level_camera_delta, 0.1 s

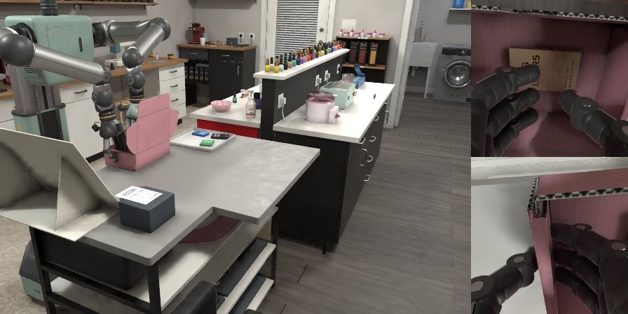R -447 542 1393, 15 99 -7, 44 0 90, 4, tips 0 -13 145, 23 9 147, 0 8 145, -23 9 146. L -382 502 1516, 1 100 -1, 44 0 90, 17, tips 0 18 145, 23 -17 146, 0 -17 147, -23 -17 147. Base. Camera 588, 0 36 93, 100 -1 0

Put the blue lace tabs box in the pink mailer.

R500500500500500500496t500520491i500491497m500482490r500491497 L505479536500500500523t500513500i500488500m500487500r500488500 B500500500
